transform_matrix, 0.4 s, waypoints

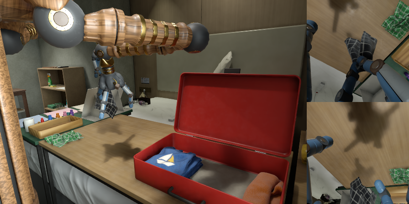R 465 32 262, 27 13 -96, -35 94 3, 135, tips 0 -81 179, 146 0 157, 0 74 179, -146 0 157. L 568 256 388, 0 0 -100, -99 15 0, 0, tips 0 11 182, 116 0 177, -1 -7 182, -115 0 177. Base. Camera -184 -768 502, 75 63 -23, 64 -77 -4
right matrix: -0.900 -0.347 0.266 0.465 -0.324 0.937 0.128 0.032 -0.293 0.029 -0.956 0.262; gripper: 0.135; thumb: 0.000 -0.081 0.179; index: 0.146 0.000 0.157; middle: 0.000 0.074 0.179; ring: -0.146 0.000 0.157
left matrix: -0.151 -0.989 -0.001 0.568 -0.988 0.151 -0.003 0.256 0.003 0.001 -1.000 0.388; gripper: 0.000; thumb: 0.000 0.011 0.182; index: 0.116 0.000 0.177; middle: -0.001 -0.007 0.182; ring: -0.115 0.000 0.177
base: 0.000 0.000 0.000

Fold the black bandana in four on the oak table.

right matrix: -0.827 -0.461 0.323 0.466 -0.420 0.887 0.191 0.039 -0.374 0.022 -0.927 0.257; gripper: 0.105; thumb: 0.000 -0.068 0.179; index: 0.147 0.000 0.157; middle: 0.000 0.054 0.179
left matrix: -0.152 -0.988 -0.001 0.568 -0.988 0.152 -0.002 0.256 0.003 0.001 -1.000 0.388; thumb: 0.000 -0.013 0.168; middle: 0.000 0.023 0.164
